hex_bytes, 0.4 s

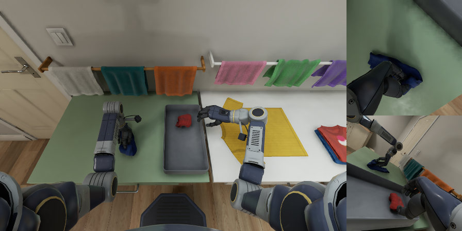R 154 606 380, -44 88 17, -82 -47 33, 37, tips 15 21 124, 21 73 125, 4 73 125, -13 73 122, -28 76 109. L -250 709 298, -8 69 -72, -8 -73 -68, 2, tips 15 -39 124, 21 -56 125, 4 -55 125, -13 -51 122, -27 -53 110. Base. Head 0 55. Camera 1558, 0 82 57, 100 0 0

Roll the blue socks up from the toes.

7FC8008028008008009D08008008008008008008008008008008008008008008007FA7847ED6E1892793FFF8097EE7FF80080080080180F7FD80080C8007FF80C800800800800800800
